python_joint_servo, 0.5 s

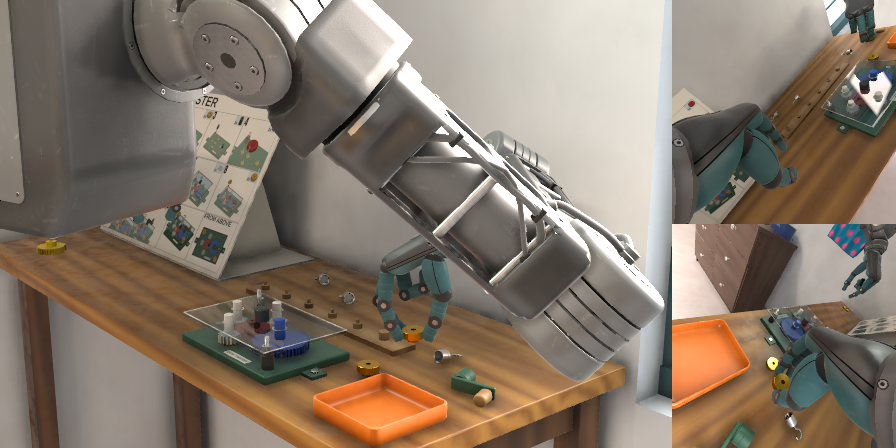R joints 29 39 -39 101 80 -82 -63, 445 -142 862, 0 -1 -100, -19 98 -1, 20, tips 15 28 124, 25 62 126, 6 64 125, -10 42 57. L joints 87 82 -104 119 83 -38 -2, 470 299 942, 0 0 -100, -77 64 0, 16, tips 15 -25 124, 15 -69 125, 6 -43 74, -10 -40 66. Torso joints 371. Base. Camera -546 -700 1278, 80 54 -24, 56 -83 -1
right.servo_j([0.506, 0.678, -0.689, 1.762, 1.400, -1.434, -1.099])
right.gripper.move(0.020)
right.move_thumb(0.015, 0.028, 0.124)
right.move_index(0.025, 0.062, 0.126)
right.move_middle(0.006, 0.064, 0.125)
right.move_ring(-0.010, 0.042, 0.057)
left.servo_j([1.517, 1.424, -1.822, 2.074, 1.443, -0.661, -0.043])
left.gripper.move(0.016)
left.move_thumb(0.015, -0.025, 0.124)
left.move_index(0.015, -0.069, 0.125)
left.move_middle(0.006, -0.043, 0.074)
left.move_ring(-0.010, -0.040, 0.066)
torso.move(0.371)
base.move(0.000, 0.000, 0.000)

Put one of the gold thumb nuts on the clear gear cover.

right.servo_j([0.594, 0.492, -0.871, 1.844, 1.384, -1.582, -1.144])
right.gripper.move(0.005)
right.move_thumb(0.018, 0.048, 0.118)
right.move_index(0.022, 0.050, 0.122)
right.move_middle(0.006, 0.054, 0.122)
right.move_ring(-0.010, 0.042, 0.056)
left.servo_j([1.517, 1.424, -1.823, 2.074, 1.443, -0.660, -0.043])
left.move_index(0.016, -0.070, 0.125)
left.move_middle(0.006, -0.044, 0.074)
